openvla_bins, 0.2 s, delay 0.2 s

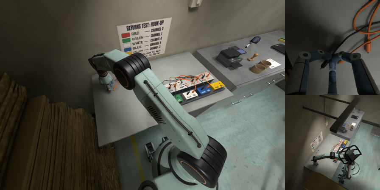R -268 -63 777, 0 53 85, 99 9 -5, 0, tips 0 -12 132, 3 3 133, -7 4 132. Base. Camera 1503, 0 -53 -85

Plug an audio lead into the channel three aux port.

128 125 123 128 128 128 0 128 128 128 128 128 128 128 128 128 128 128 128
